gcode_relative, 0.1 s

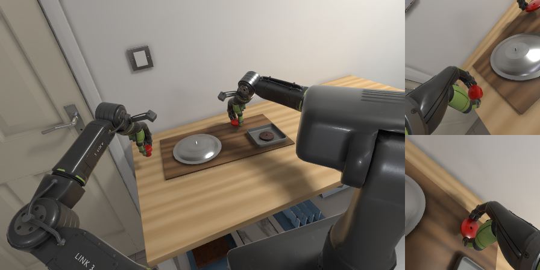R 703 -100 49, 0 -2 -100, 100 10 0, 49, tips 15 13 124, 24 76 125, 6 77 125, -10 42 56, -22 42 51. L 598 283 92, 0 0 -100, -97 25 0, 32, tips 15 -22 124, 23 -69 125, 6 -69 125, -10 -43 56, -22 -42 51. Base. Camera -75 172 531, 83 -12 -55, -23 -96 -14

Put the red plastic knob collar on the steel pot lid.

T1 G91 G1 X-0.6 Y2.5 Z2.9 A0.0 B0.0 C0.0 S34.1
T2 G91 G1 X0.0 Y0.0 Z0.0 A0.0 B0.0 C0.0 S16.9
